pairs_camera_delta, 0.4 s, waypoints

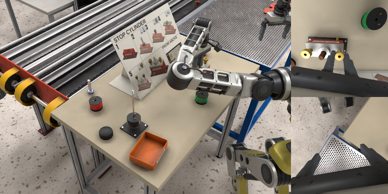R 608 -289 1379, 0 73 68, -99 11 -13, 110. L 237 -142 1332, 0 73 68, -75 45 -48, 23. Base. Camera 1699, 0 -73 -68

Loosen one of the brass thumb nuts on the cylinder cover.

R: position x=+0 y=+0 z=+0 | L: position x=-1 y=+0 z=+0 rotation rx=+0.1 ry=-38.0 rz=-34.7 grip=-23 | base forward=+0 left=+0 turn_left=+0.0
